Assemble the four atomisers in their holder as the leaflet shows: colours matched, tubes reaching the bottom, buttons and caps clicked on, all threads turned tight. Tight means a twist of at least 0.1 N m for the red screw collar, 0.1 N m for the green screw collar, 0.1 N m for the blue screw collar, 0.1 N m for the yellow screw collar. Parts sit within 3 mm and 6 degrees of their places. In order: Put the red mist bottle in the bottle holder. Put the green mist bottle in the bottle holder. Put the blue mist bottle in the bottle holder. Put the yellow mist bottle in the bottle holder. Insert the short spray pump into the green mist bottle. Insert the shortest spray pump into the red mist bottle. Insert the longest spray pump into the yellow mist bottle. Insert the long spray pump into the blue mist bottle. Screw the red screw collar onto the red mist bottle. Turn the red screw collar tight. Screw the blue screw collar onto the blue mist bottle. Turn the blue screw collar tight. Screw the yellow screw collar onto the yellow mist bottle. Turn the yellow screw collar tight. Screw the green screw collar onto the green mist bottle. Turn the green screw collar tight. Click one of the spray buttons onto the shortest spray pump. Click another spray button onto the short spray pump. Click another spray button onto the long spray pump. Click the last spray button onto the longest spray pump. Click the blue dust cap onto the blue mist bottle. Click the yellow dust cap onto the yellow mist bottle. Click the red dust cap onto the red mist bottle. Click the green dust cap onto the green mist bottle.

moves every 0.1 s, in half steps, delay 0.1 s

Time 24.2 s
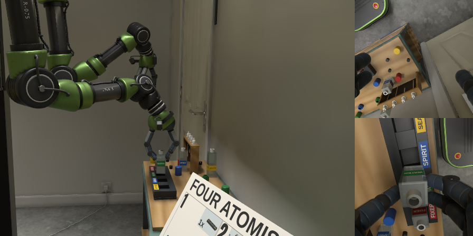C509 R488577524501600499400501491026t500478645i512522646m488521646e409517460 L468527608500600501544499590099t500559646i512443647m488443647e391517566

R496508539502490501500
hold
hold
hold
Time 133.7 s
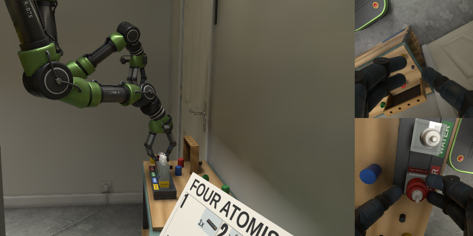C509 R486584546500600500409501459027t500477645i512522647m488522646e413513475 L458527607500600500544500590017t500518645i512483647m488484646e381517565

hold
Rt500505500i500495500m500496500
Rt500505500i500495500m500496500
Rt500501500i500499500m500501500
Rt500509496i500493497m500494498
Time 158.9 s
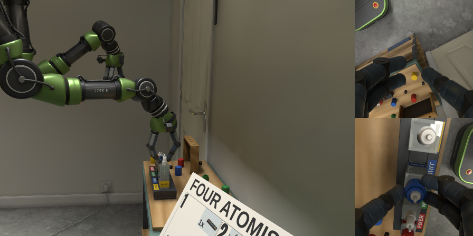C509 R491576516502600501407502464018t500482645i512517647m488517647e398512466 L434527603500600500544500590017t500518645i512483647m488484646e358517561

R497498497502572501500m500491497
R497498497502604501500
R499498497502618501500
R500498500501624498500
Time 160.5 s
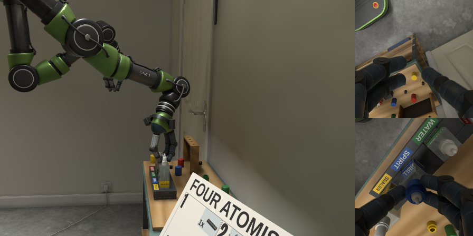C509 R490577516503600500567498575016t500483645i512516646m488517647e432484489 L434527603500600500544500590017t500518645i512483647m488484646e357517561

R494498498506628502500
R494498498506628502500
R496498501506628502500
R496498501506628500500
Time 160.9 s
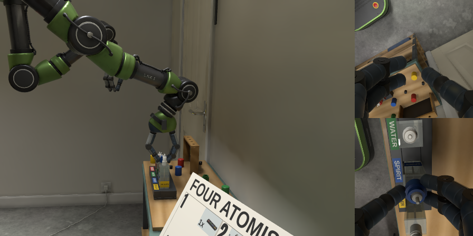C509 R490577516503600499600497508016t500483645i512516646m488517647e436483484 L434527603500600500544500590017t500518645i512483647m488484646e357517561

R497498501506626500500
R497498501506626500500
R498498499506626500500
R497498501507628498500
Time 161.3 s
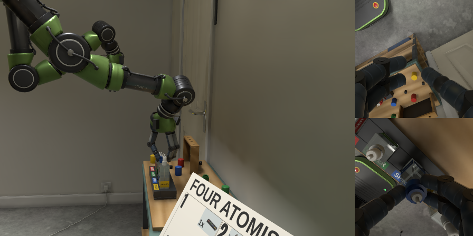C509 R490577516502600498579497438016t500483645i512516646m488517647e427495475 L434527603500600500544500590017t500518645i512483647m488484646e357517561

R499498502507628498500
R499498502507628498500
R500498500507628498500
R500498500505626497500
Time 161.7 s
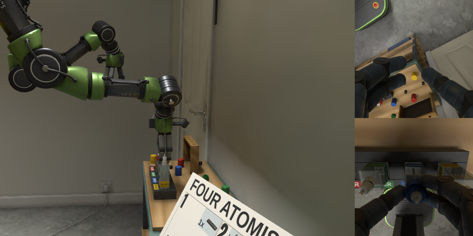C509 R490577516501600499515499401016t500483645i512516646m488517647e414505468 L434527603500600500544500590017t500518645i512483647m488484646e357517561

R500498500505626497500
R500498500505626497500
R500498500503624497500
R501498503504596495500
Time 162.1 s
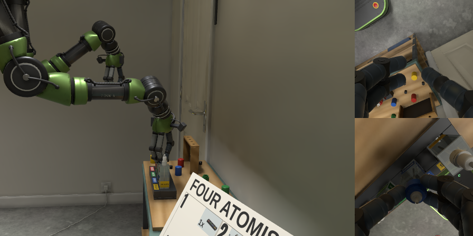C509 R490577516500600499443500418016t500483645i512516646m488517647e403510465 L434527603500600500544500590017t500518645i512483647m488484646e358517561

R501498503504556495500
Rt500508498i500492497m500490496
hold
hold
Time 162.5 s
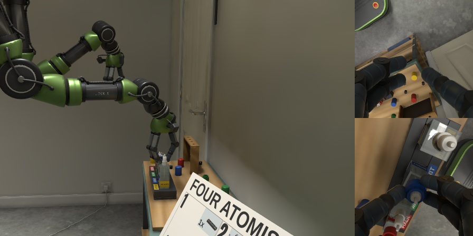C509 R490577516502600501420502441016t500483645i512516646m488516646e399512465 L434527603500600500544500590017t500518645i512483647m488484646e358517561

hold
Rt500506498i500495499m500494498
Rt500502500i500499500m500498500
Rt500499500i500501500m500501500
Rt500498500i500502500m500502500
R498498499t500497500i500503500m500503500
Rt500497500m500503500
Ri500502500
hold
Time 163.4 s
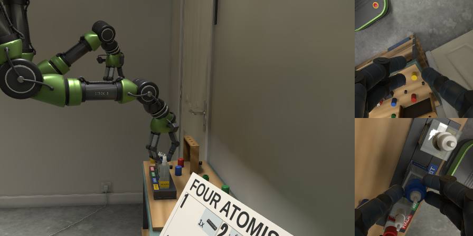C509 R490577516502600501419502441023t500479646i512519647m488519647e399512465 L434527603500600500544500590017t500518645i512483647m488484646e358517561

R498498499500492500500i500502500
R497498497498458499500m500501500
R497498497498420499500
R498498499498392499500
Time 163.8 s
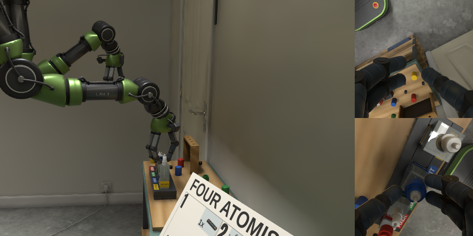C509 R490577516502600500424502435026t500478646i512521647m488521647e399512465 L434527603500600500544500590017t500518645i512483647m488484646e358517561

R499496502498378499500
R497496501498372499500
R498496499500368500500
R498496499500368500500
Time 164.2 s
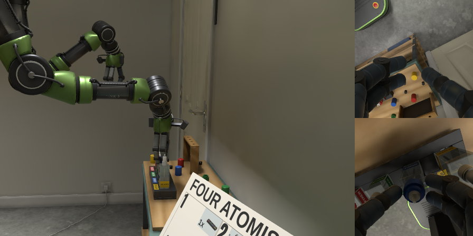C509 R490577516502600499491499400027t500478646i512521647m488521647e407509466 L434527603500600500544500590017t500518645i512483647m488484646e358517561

R498496499499368502500
R496496499497370501500
R496496499497370501500
R494498498497370501500
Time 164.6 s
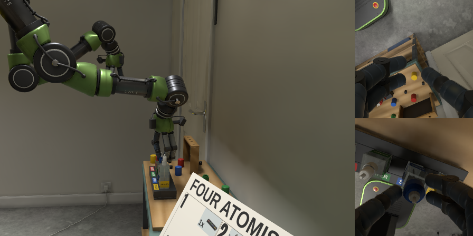C509 R490577516503600500556499417027t500478646i512521647m488521647e420501470 L434527603500600500544500590017t500518645i512483647m488484646e357517561

R497498497496370501500
R495496496496370501500
R495496496496370501500
R495496496496370501500
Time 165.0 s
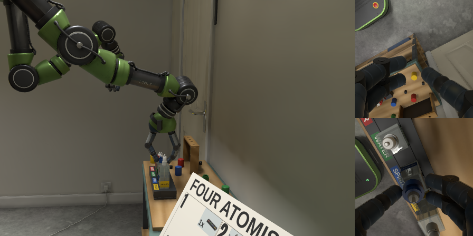C509 R490577516503600501599497490027t500478646i512521647m488521647e432490478 L434527603500600500544500590017t500518645i512483647m488484646e357517561

R497496497496368501500
R497494497494368500500
R497496497494368498500
R495496496494370498500
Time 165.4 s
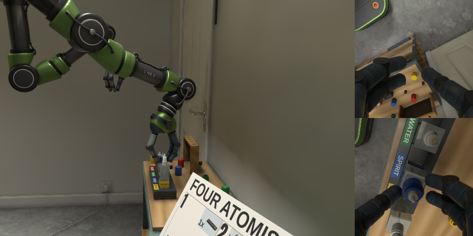C509 R490577516502600502578498563027t500478646i512521647m488521647e436481487 L434527603500600500544500590017t500518645i512483647m488484646e357517561

R496496494496374499500
R497496495496410499500
R497498495496450499500
hold
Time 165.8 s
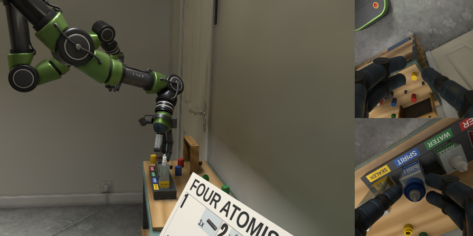C509 R490576516501600501523499597027t500478646i512521647m488521647e426491487 L434527603500600500544500590017t500518645i512483647m488484646e357517561

hold
hold
hold
Rt500506500i500495500m500495500
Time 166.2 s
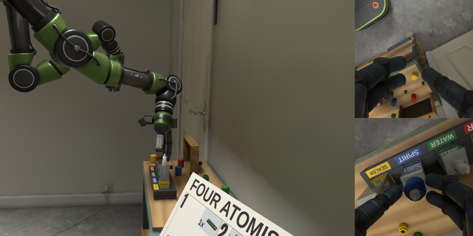C509 R490577516502600500519500598027t500478646i512521647m488521647e425492487 L434527603500600500544500590017t500518645i512483647m488484646e358517561

hold
Rt500502500i500498500m500498500
Rt500503498i500497499m500497499
Rt500507497i500494498m500495498
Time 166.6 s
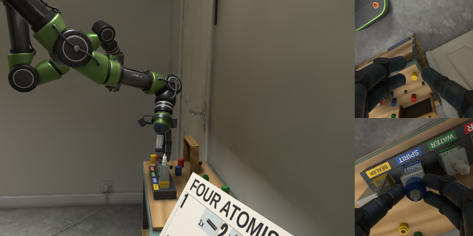C509 R490576516502600500519500598020t500481646i512518647m488518647e425492487 L434527603500600500544500590017t500518645i512483647m488484646e357517561

Rt500510496i500492497m500493497
R498498499500518500500i500492497m500493497
R496498499503554499500t500509497i500492497m500493498
R497498497503590499500
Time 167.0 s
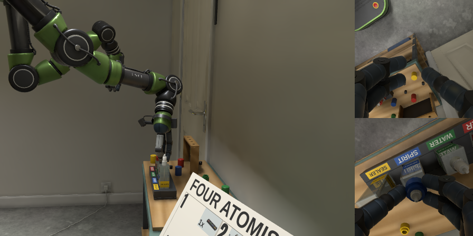C509 R490577516502600500525499597016t500483645i512517646m488516646e425491487 L434527603500600500544500590017t500518645i512483647m488484646e357517561

R497498497502610501500
R497496497504616501500
R496496499504618501500
R495498496504620501500
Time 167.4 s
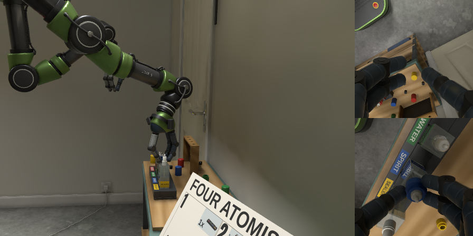C509 R490577516503600500577497563016t500483645i512517646m488516646e434482488 L434527603500600500544500590017t500518645i512483647m488484646e357517561

R495496496504620501500
R495498496504618501500
R497498497504618501500
R496498499504618501500
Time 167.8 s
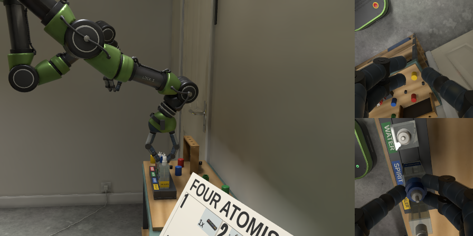C509 R490577516503600500600497498016t500483645i512517646m488516646e435485482 L434527603500600500544500590017t500518645i512483647m488484646e357517561

R496498499504618501500
R496498499504618501500
R498498499504618499500
R498498499504618499500
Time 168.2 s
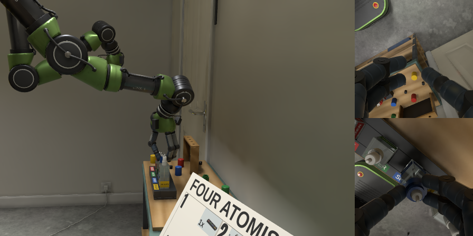C509 R490577516502600499574498433016t500483645i512517646m488516646e426496474 L434527603500600500544500590017t500518645i512483647m488484646e357517561

R498498499504618499500
R498498499504618499500
R498498499504618499500
R498498499504618499500
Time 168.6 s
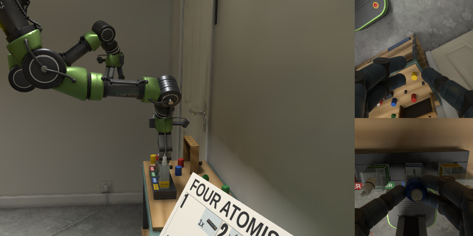C509 R490577516502600500513499401016t500483645i512517646m488516646e414505468 L434527603500600500544500590017t500518645i512483647m488484646e357517561

R498500499503618499500
R499500497503618499500
R498498499503618499500
R500498500503600497500
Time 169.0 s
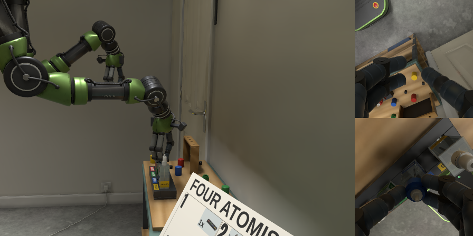C509 R490577516501600500445500416016t500483645i512517646m488516646e403510465 L434527603500600500544500590017t500518645i512483647m488484646e358517561

R499496502503562497500
hold
R498498499501508498500
hold
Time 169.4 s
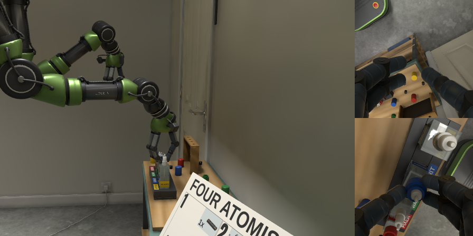C509 R491577516502600501420502441016t500483645i512517646m488516646e399512465 L434527603500600500544500590017t500518645i512483647m488484646e358517561

hold
Rt500507498i500494498m500494498
Rt500503499i500498499m500498499
Rt500499500i500501500m500501500
Rt500498500i500502500m500502500
Rt500497500i500503500m500503500
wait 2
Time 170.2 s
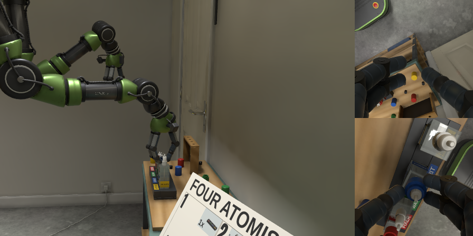C509 R491577516502600501419502441021t500481645i512519646m488518646e399512465 L434527603500600500544500590017t500518645i512483647m488484646e358517561

hold
R498498499500496500500
R498500499499466502500t500499500m500501500
R496500499497428501500
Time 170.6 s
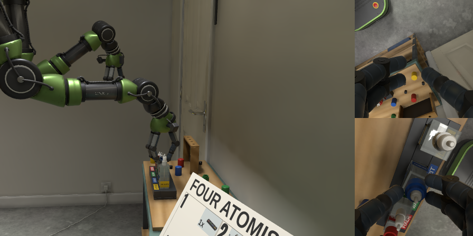C509 R491577516502600500419502441024t500479645i512521646m488520646e399512465 L434527603500600500544500590017t500518645i512483647m488484646e358517561

R496498499498396499500t500498500
R498496499498378499500i500501500
R498496499500370500500
R499496502500366500500m500501500
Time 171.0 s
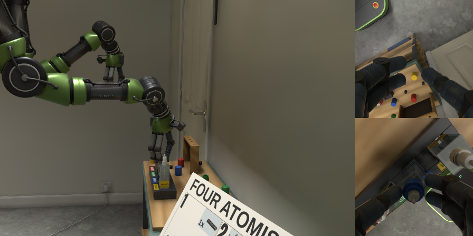C509 R490577516502600499459500409026t500478645i512521646m488521646e403510465 L434527603500600500544500590017t500518645i512483647m488484646e358517561

R497496501500364500500
R498496499500364500500
R496496499499364502500
R496498499497366501500
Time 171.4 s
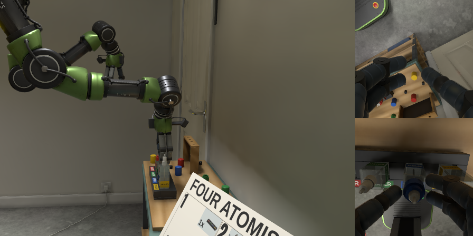C509 R490577516503600500528499404027t500477645i512522646m488522646e416504469 L434527603500600500544500590017t500518645i512483647m488484646e358517561

R496496499497366501500
R497496497496366501500
R495496496495366503500
R494496498496366501500
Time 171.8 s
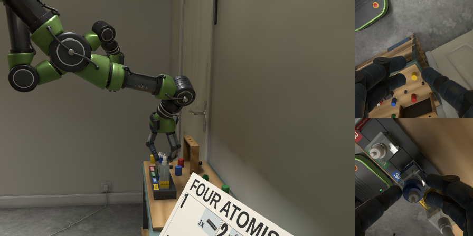C509 R490577516503600501593497462028t500477645i512522646m488522646e429493476 L434527603500600500544500590017t500518645i512483647m488484646e357517561

R495496496496366501500
R495496496496364501500
R496494494494364500500
R497494495494364498500
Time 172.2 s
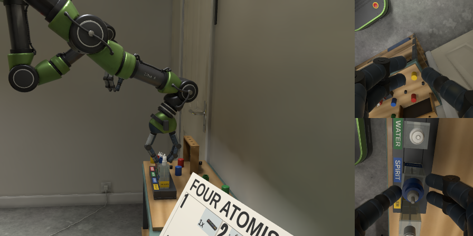C509 R490577516502600502592497540028t500477645i512522646m488522646e437481486 L434527603500600500544500590017t500518645i512483647m488484646e357517561

R496496494494366498500
R497498495495366496500
R497498495495366496500
R499498497497364497500
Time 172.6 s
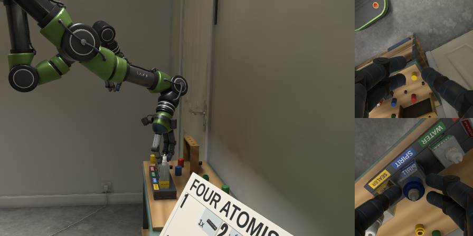C509 R490577516501600502535498594028t500477645i512522646m488522646e428489487 L434527603500600500544500590017t500518645i512483647m488484646e357517561

R501498498497364497500
R501498498497364497500
R499498497497366497500
R499498497497366495500
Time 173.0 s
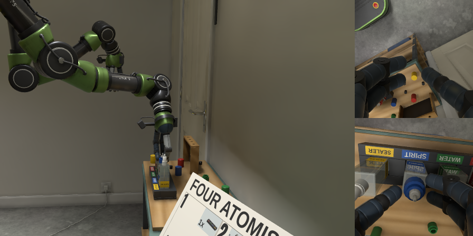C509 R490577516500600501456499590028t500477645i512522646m488522646e414501482 L434527603500600500544500590017t500518645i512483647m488484646e357517561

R499498497497366495500
R501498498499364496500
R500498500499368496500
R500498500499374496500
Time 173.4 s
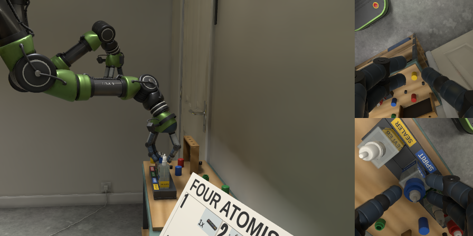C509 R490577516500600500409500541028t500477645i512522646m488522646e403509473 L434527603500600500544500590017t500518645i512483647m488484646e358517561

R502498501501394496500
R502496501501434496500
hold
R500498500503490499500
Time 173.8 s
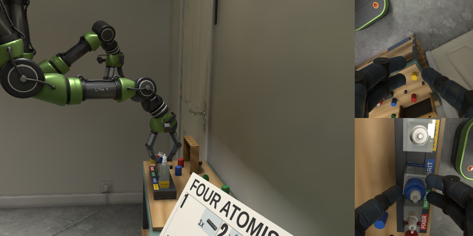C509 R490577516501600500404501472028t500477645i512522646m488522646e399511467 L434527603500600500544500590017t500518645i512483647m488484646e358517561

hold
hold
hold
Rt500501500i500498500m500498500
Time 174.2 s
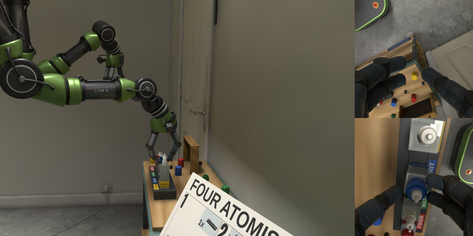C509 R491577516502600501407502464028t500477645i512522646m488522646e399512467 L434527603500600500544500590017t500518645i512483647m488484646e358517561

Rt500504500i500496500m500496500
Ri500496500
Rt500504500i500496500m500496500
Rt500504500i500496500m500496500
Rt500504500i500495500m500496500
